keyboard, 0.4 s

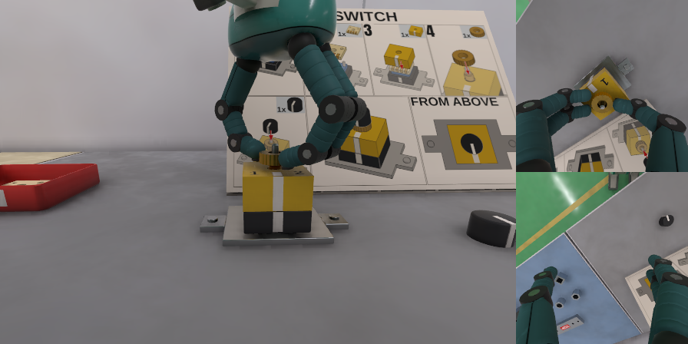R 391 -72 156, 0 100 0, -89 0 45, 126, tips 0 -75 146, 12 74 147, -12 74 147. L 15 45 212, 1 100 0, -76 0 66, 27, tips 0 23 130, 12 -21 131, -12 -21 131. Base. Camera 105, 0 24 97, 100 0 0

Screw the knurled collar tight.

L> x6 thumb 0 -6 0 index 0 4 0 middle 0 4 0
